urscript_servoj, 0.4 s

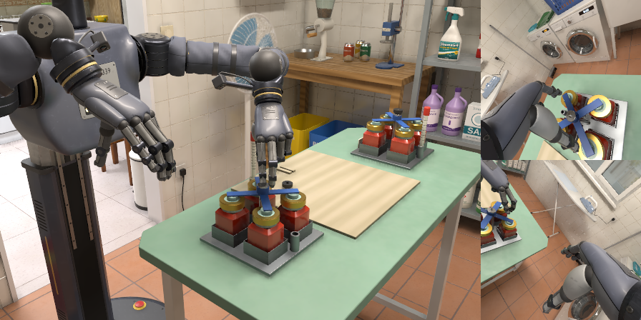R joints 77 59 -48 120 -103 91 -145, 490 -225 287, 1 0 -100, 94 34 0, 96, tips 15 -12 123, 21 106 124, 4 106 125, -13 107 122, -28 104 102. L joints 82 44 -76 109 77 -63 16, 528 84 173, 0 0 -100, -65 76 0, 96, tips 15 11 123, 23 -101 126, 6 -105 125, -10 -40 66, -21 -39 59. Torso joints 689. Base. Camera 990 -634 557, -54 74 -39, 81 59 -1
servoj([1.3526, 1.0255, -0.8370, 2.0959, -1.8018, 1.5835, -2.5266]) # right
rq_move(0) # right
set_thumb([0.015, -0.012, 0.123]) # right
set_index([0.021, 0.106, 0.124]) # right
set_middle([0.004, 0.106, 0.125]) # right
set_ring([-0.013, 0.107, 0.122]) # right
set_little([-0.028, 0.104, 0.102]) # right
servoj([1.4236, 0.7690, -1.3283, 1.9009, 1.3495, -1.1063, 0.2752]) # left
rq_move(0) # left
set_thumb([0.015, 0.011, 0.123]) # left
set_index([0.023, -0.101, 0.126]) # left
set_middle([0.006, -0.105, 0.125]) # left
set_ring([-0.010, -0.040, 0.066]) # left
set_little([-0.021, -0.039, 0.059]) # left
set_torso([0.689])
set_base([0.000, 0.000, 0.0000])

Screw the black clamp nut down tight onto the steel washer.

servoj([1.3530, 1.0251, -0.8370, 2.0965, -1.8019, 1.5841, -2.5258]) # right
servoj([1.4036, 0.9195, -1.2824, 1.9601, 1.4568, -1.1056, 0.1281]) # left
rq_move(86) # left
set_thumb([0.015, -0.009, 0.124]) # left
set_index([0.023, -0.084, 0.125]) # left
set_middle([0.006, -0.084, 0.125]) # left
set_ring([-0.010, -0.041, 0.065]) # left
set_base([0.000, 0.000, -0.0002])
